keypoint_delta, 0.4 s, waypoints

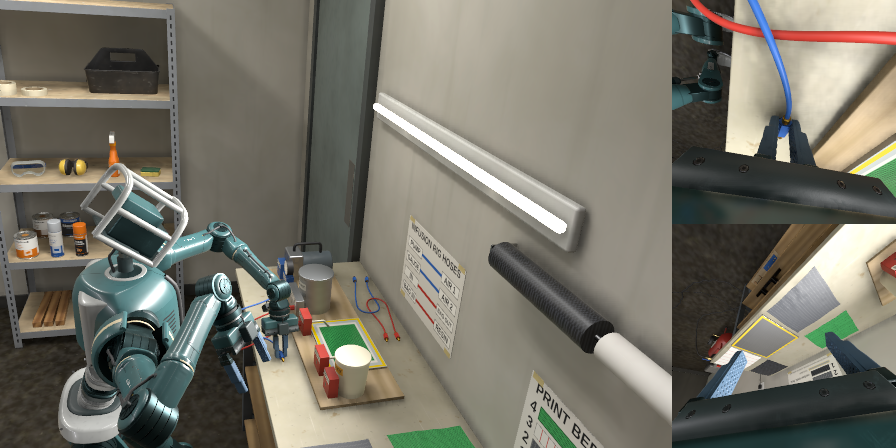R -123 810 1055, 45 88 -15, 31 1 95, 110. L -96 1121 1560, 9 97 -23, 93 0 38, 16. Base. Camera 1137, 3 39 92, 100 -7 0

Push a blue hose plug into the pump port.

R500500500 L492434516492498497523498504 B500500500
